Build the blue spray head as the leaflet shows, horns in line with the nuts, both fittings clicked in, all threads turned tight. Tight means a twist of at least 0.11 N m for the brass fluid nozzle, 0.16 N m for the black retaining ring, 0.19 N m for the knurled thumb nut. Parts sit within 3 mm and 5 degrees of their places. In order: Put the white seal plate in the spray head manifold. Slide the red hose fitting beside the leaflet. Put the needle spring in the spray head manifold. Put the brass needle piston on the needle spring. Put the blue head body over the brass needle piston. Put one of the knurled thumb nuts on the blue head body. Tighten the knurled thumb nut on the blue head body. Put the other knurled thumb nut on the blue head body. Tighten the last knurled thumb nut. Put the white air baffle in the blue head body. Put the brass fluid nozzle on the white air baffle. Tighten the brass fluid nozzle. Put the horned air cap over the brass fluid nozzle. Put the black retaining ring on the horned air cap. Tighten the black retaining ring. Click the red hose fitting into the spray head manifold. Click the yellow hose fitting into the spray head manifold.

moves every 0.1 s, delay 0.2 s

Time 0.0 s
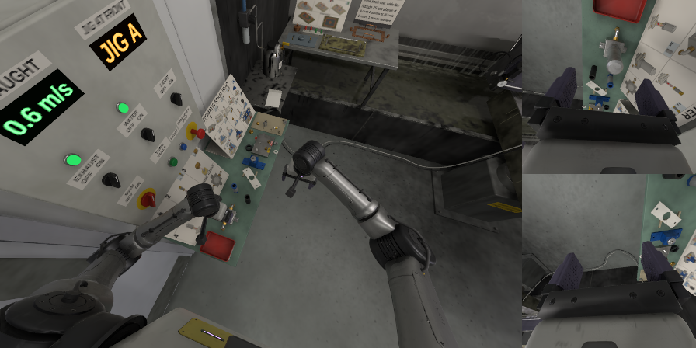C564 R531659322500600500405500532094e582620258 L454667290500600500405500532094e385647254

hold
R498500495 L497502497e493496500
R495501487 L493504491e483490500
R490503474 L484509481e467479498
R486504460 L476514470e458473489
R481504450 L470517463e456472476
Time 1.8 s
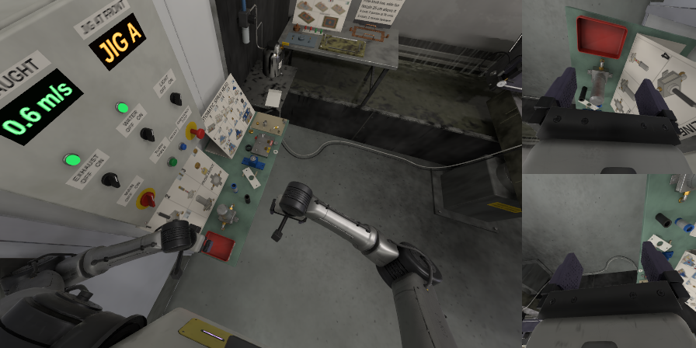C564 R519661290501600501405500532094e587628247 L435678267500600500405500532094e358628240

Le513518470
Le516518469
Le518518469
Le515514476
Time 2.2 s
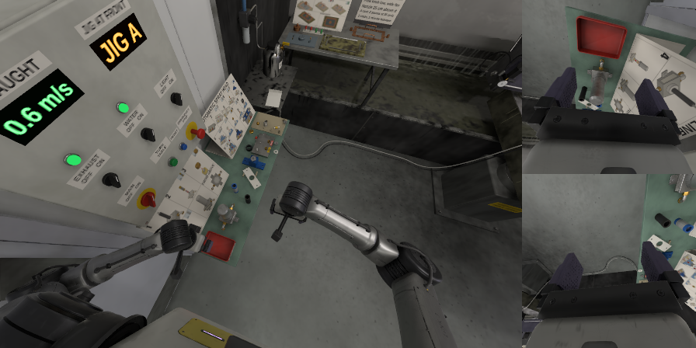C564 R519661290500600501405500532094e588627247 L435677267501600500405501532094e361632232

hold
hold
hold
hold
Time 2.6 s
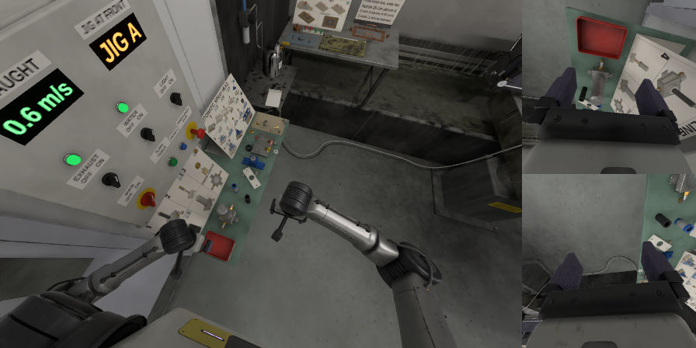C564 R519661290500600501405500532094e587627247 L435678267500600500405500532094e367638223

hold
R498500493
R495501485
R490503473e505498498
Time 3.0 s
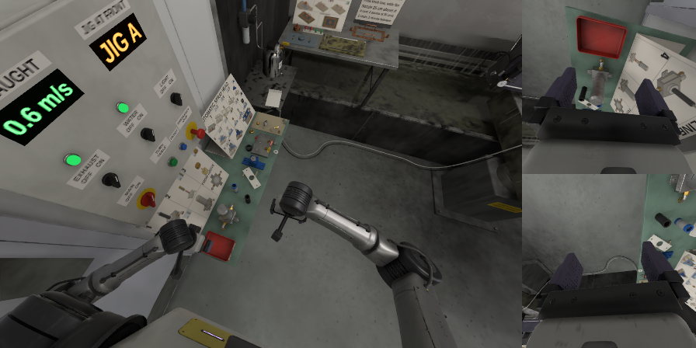C564 R519661290500600501405500532094e588627247 L435678267500600500405500532094e367638223

R486503463e505499497
R485503457e503500497
R483503453499500501500e501502498
R483503453e497505497
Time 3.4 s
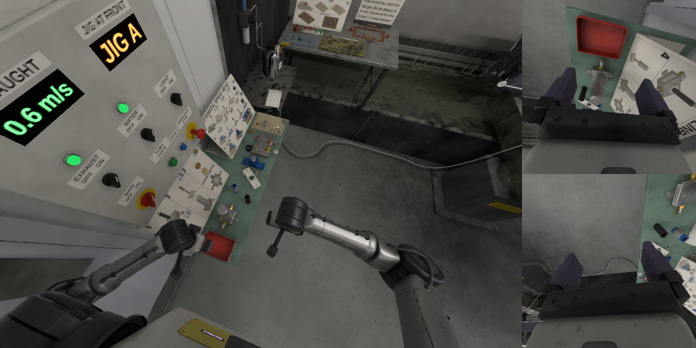C564 R519661274500600501405500532094e593627242 L440677264500600500405500532094e371637220

R483503453e495504501
R483503454e492504503
R485503459e491500507
R489502468e492501506
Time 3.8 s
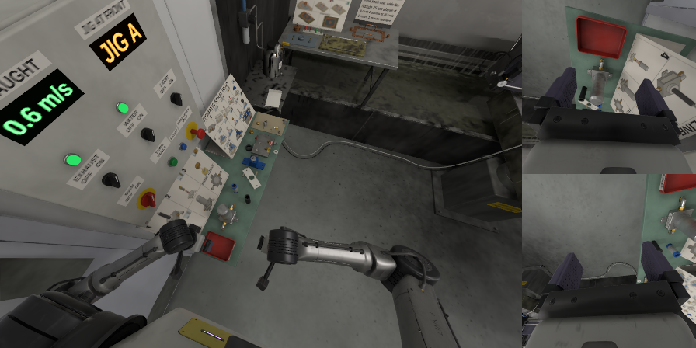C564 R507663258500600501405500532094e588629245 L435678267500600500405500532094e367638223

R493502479e493503502
R496501490
R499500497
hold
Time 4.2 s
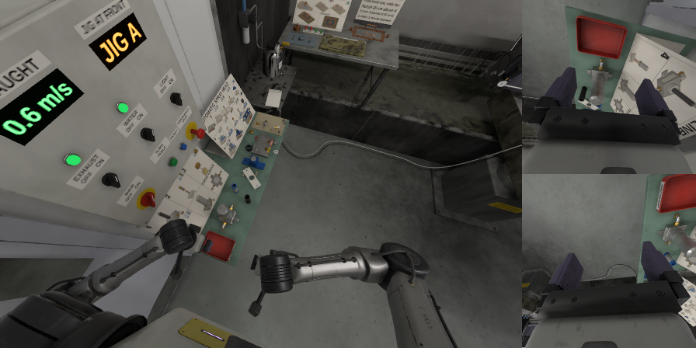C564 R503664246500600501405500532094e584630247 L435677267500600500405500532094e367638223

hold
hold
B500500504
B500500511
B500500519
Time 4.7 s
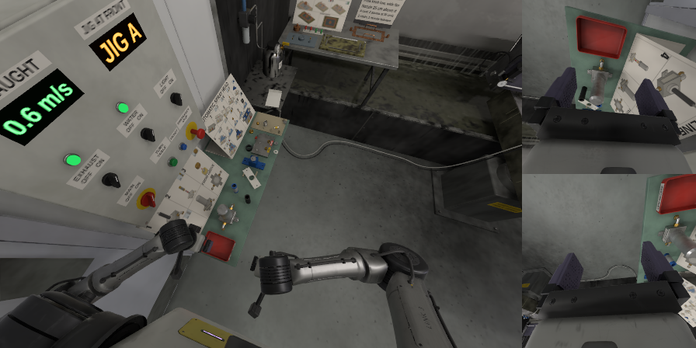C564 R503664245500600500405500532094e584630247 L435677267500600500405500532094e367638223

B500500527
B500500536
B500500543
B500500550
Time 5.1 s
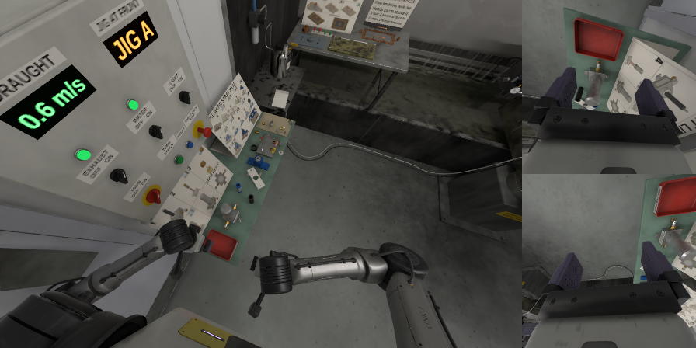C564 R508665242500600500406500533094e589631242 L440678265500600500406500533094e371638222

B500500557
B500500563
B500500568
B500500573
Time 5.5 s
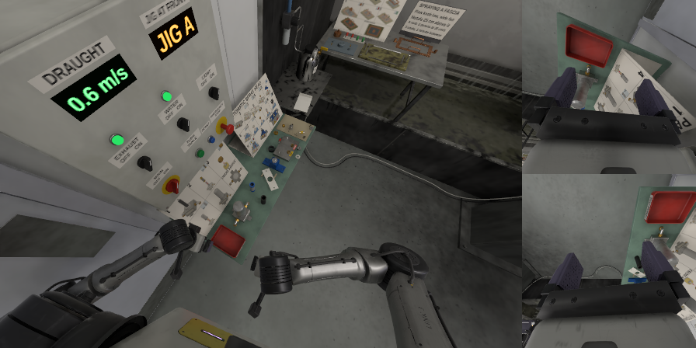C564 R509661248500600500404500530094e589627251 L440674268500600500404500530094e372635223

B500500577
B500500580
B500500583
B500500585
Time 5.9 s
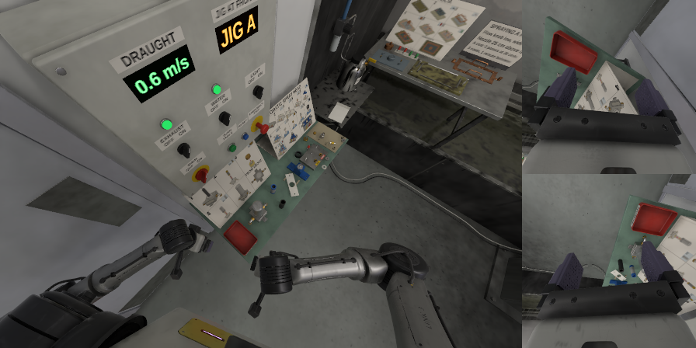C564 R509665244500600500404500529094e590631248 L440678264500600500404500529094e373638218

B500500586
B500500586
B500500586
B500500585
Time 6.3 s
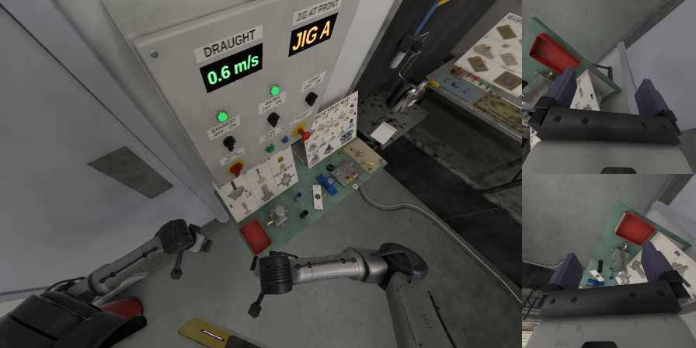C564 R507662243500600500404500528094e588628248 L438675262500600500404500528094e371636216

B500500582
B500500579
B500500575
B500500572
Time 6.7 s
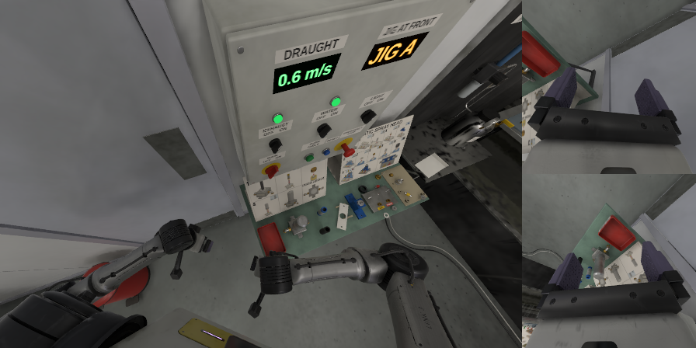C564 R509662243500600500404500529094e589629246 L440676262500600500404500529094e373636216

B500500566
B500500560
B500500554
B500500548
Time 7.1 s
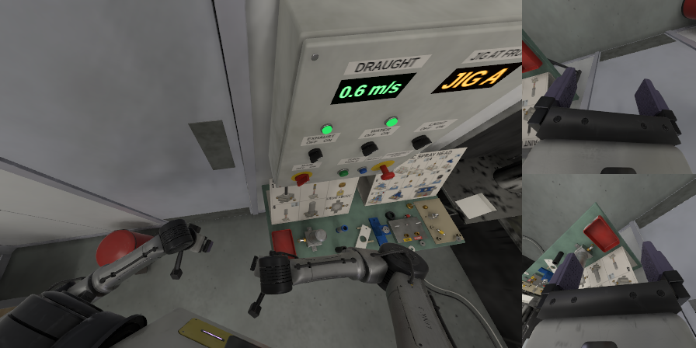C564 R507664244500600500404500529094e588630248 L439677263500600500404500529094e371637218

B500500540
B500500532
B500500524
B500500516
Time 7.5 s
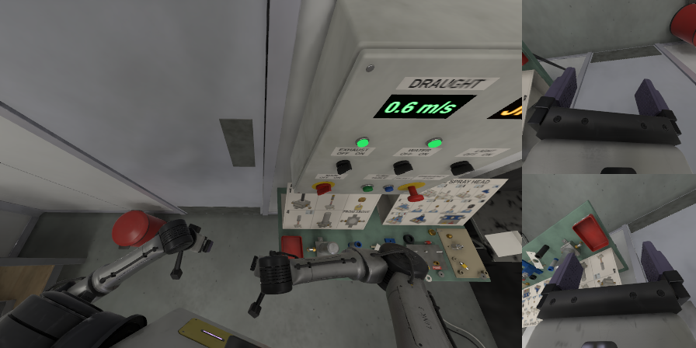C565 R512660239500600500405500531094e593626241 L444673261500600500405500531094e375633216

B500500508
B501498502
B502492500
B504483500
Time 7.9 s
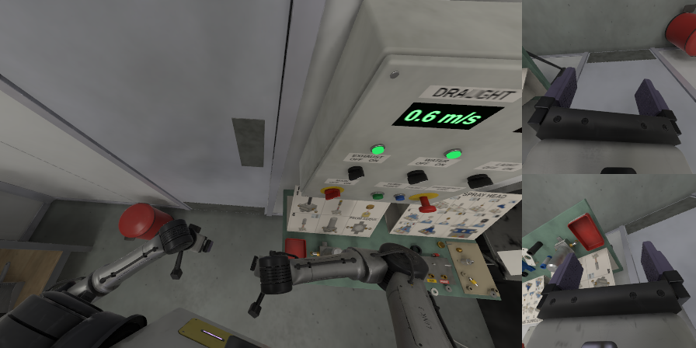C564 R508662241500600500405500531094e589629243 L440676263500600500405500531094e372636218

B506475500
B508467500
B510460500
B513453500
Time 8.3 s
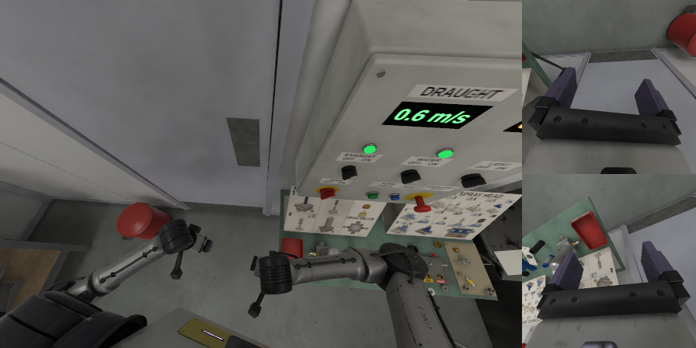C564 R510663242500600500405500532094e591629243 L442676264500600500405500532094e373636221

B514448500
B514443500
B515438501
B517434501
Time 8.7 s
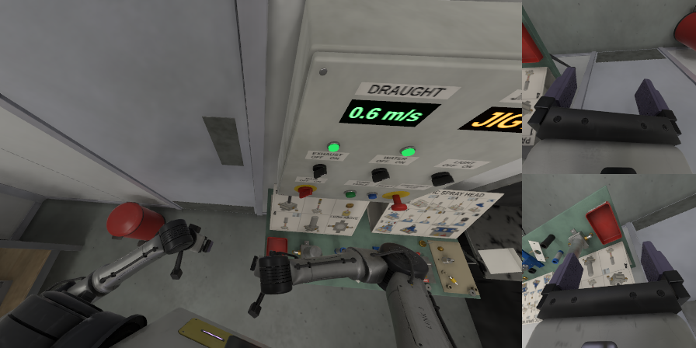C564 R512665240500600500405500532094e593631241 L444678262500600500405500532094e375638218

B518431500
B518430500
B518429500
B518429500
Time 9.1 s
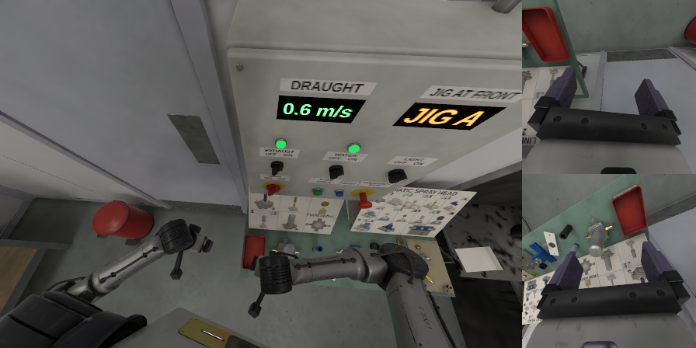C564 R510663242500600500406500533094e591629242 L443676264500600500406500533094e373636221

B518430500
B518432500
B517434500
B515438500
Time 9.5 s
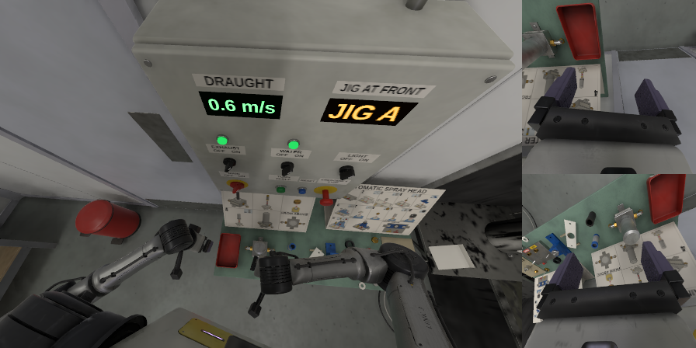C564 R510662241500600500405500532094e591628242 L442675263500600500405500532094e373636219

B514443500
B514448500
B512454500
B510461500
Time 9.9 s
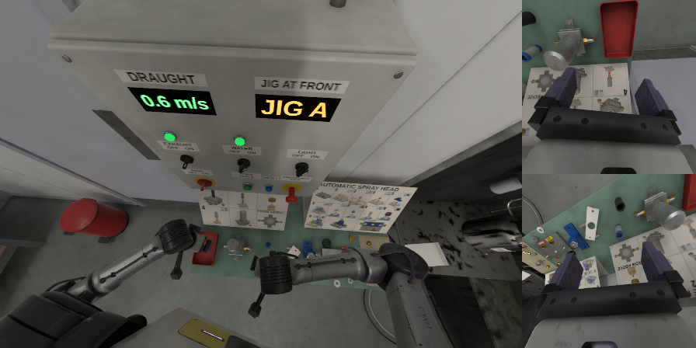C565 R508661242500600500406500534094e589627242 L441674265500600500406500534094e371634223

B508468500
B506475500
B504483500
B502491500
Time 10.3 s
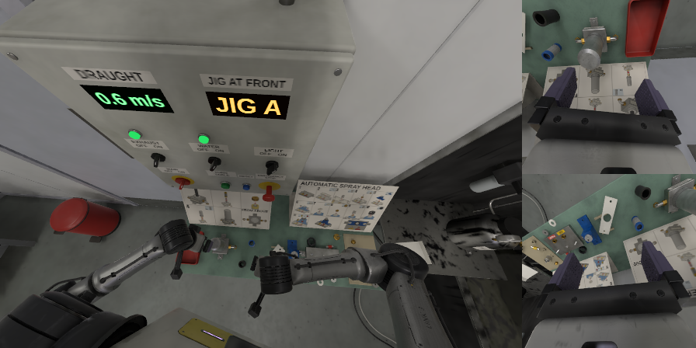C564 R510663242500600500405500532094e590629243 L442676264500600500405500532094e372636220

hold
hold
hold
hold
